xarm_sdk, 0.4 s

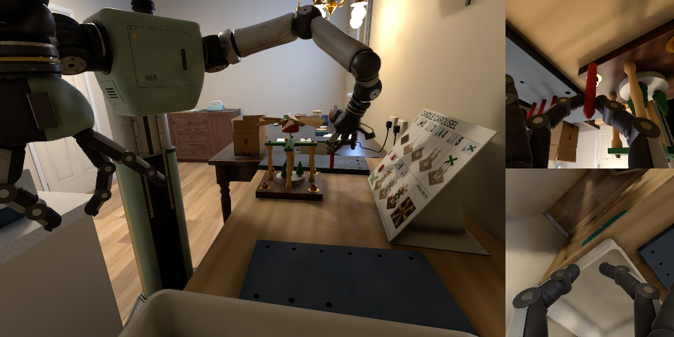R 522 -383 241, 0 1 -100, 10 99 1, 23, tips 0 -21 145, 23 102 129, 0 19 147, -23 102 129. L 486 403 135, -46 11 -88, -19 -98 -2, 9, tips 0 15 145, 23 -91 138, 0 -13 147, -23 -86 142. Base. Camera 867 -438 371, -64 70 -32, 74 67 -5
right.set_servo_cartesian([521.9, -383.3, 241.0, 179.2, -0.1, 174.1])
right.set_gripper_position(153)
right.move_thumb(0.0, -21.3, 145.2)
right.move_index(23.0, 102.3, 129.4)
right.move_middle(0.0, 19.1, 146.5)
right.move_ring(-23.0, 102.3, 129.4)
left.set_servo_cartesian([485.8, 402.9, 135.0, -178.4, 28.3, -10.1])
left.set_gripper_position(63)
left.move_thumb(0.0, 14.6, 144.9)
left.move_index(23.0, -91.3, 138.5)
left.move_middle(0.0, -12.6, 146.7)
left.move_ring(-23.0, -85.9, 141.7)
base.move(0.0, 0.0, 0.0)

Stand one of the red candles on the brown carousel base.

right.set_servo_cartesian([522.2, -383.7, 240.6, 179.1, -0.1, 174.1])
right.set_gripper_position(152)
right.move_thumb(0.0, -21.1, 145.8)
right.move_index(23.0, 102.9, 129.5)
right.move_middle(0.0, 18.6, 146.9)
right.move_ring(-23.0, 103.0, 129.5)
left.set_servo_cartesian([519.9, 307.2, 134.4, -178.4, 28.1, -13.2])
left.set_gripper_position(0)
left.move_thumb(0.0, 10.0, 143.3)
left.move_index(23.0, -91.0, 138.7)
left.move_middle(0.0, -3.8, 143.7)
left.move_ring(-23.0, -85.6, 141.8)
